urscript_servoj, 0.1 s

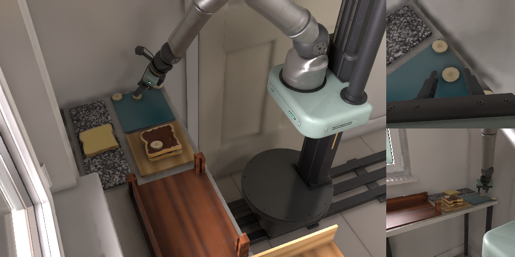R joints 0 41 -23 116 -18 -10 40, 581 -223 51, 49 -33 -81, -56 -83 0, 48. Torso joints 476. Base. Camera 840 1005 1118, -25 -65 -72, -93 36 -1
servoj([0.0033, 0.7206, -0.4030, 2.0170, -0.3176, -0.1675, 0.6942])
rq_move(145)
set_torso([0.476])
set_base([0.000, 0.000, 0.0000])

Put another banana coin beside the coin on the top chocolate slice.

servoj([0.0218, 0.7375, -0.3799, 1.9848, -0.3167, -0.1238, 0.7032])
